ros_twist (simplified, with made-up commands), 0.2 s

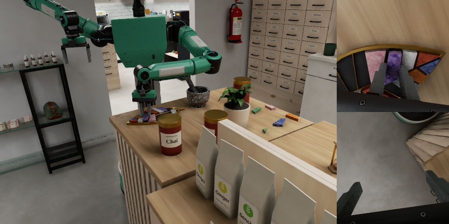R 393 -312 289, 0 0 -100, 0 100 0, 110. L 580 34 45, 0 -1 -100, -16 -99 1, 22. Base. Camera 1763 157 581, -91 -1 -41, 2 100 -5

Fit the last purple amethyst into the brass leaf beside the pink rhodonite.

right_twist: {linear: {x: 0.000, y: 0.002, z: 0.000}, angular: {x: 0.00, y: 0.00, z: 0.00}}
right_gripper: {position: 0.110}
left_twist: {linear: {x: -0.002, y: 0.004, z: -0.029}, angular: {x: -0.02, y: 0.00, z: 0.00}}
left_gripper: {position: 0.000}
cmd_vel: {linear: {x: 0.000, y: 0.000}, angular: {z: 0.00}}
